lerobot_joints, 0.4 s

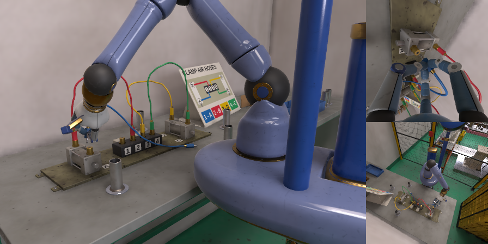R joints -6 36 43 116 -88 63 132, 529 191 148, 63 -32 -71, 63 -32 70, 5, tips 0 -7 141, 11 4 144, -12 1 144. Torso joints 591. Base. Camera -154 749 428, 51 -81 -29, -85 -53 -1
{"j1.pos": -6.3, "j2.pos": 36.4, "j3.pos": 43.0, "j4.pos": 115.6, "j5.pos": -88.2, "j6.pos": 63.1, "j7.pos": 132.1, "grip.pos": 3, "thumb_x.pos": 0.0, "thumb_y.pos": -7.1, "thumb_z.pos": 141.1, "index_x.pos": 10.9, "index_y.pos": 3.7, "index_z.pos": 143.7, "middle_x.pos": -12.2, "middle_y.pos": 1.4, "middle_z.pos": 143.7, "t1.pos": 590.9, "forward.pos": 0.0, "left.pos": 0.0, "turn_left.pos": 0.0}

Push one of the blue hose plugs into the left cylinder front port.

{"j1.pos": -6.3, "j2.pos": 36.6, "j3.pos": 42.6, "j4.pos": 115.7, "j5.pos": -88.6, "j6.pos": 62.9, "j7.pos": 132.3, "grip.pos": 0, "thumb_x.pos": 0.0, "thumb_y.pos": -5.8, "thumb_z.pos": 140.6, "index_x.pos": -1.3, "index_y.pos": -0.4, "index_z.pos": 136.3, "middle_x.pos": 1.4, "middle_y.pos": -0.9, "middle_z.pos": 136.3, "t1.pos": 590.9, "forward.pos": 0.0, "left.pos": 0.0, "turn_left.pos": 0.0}
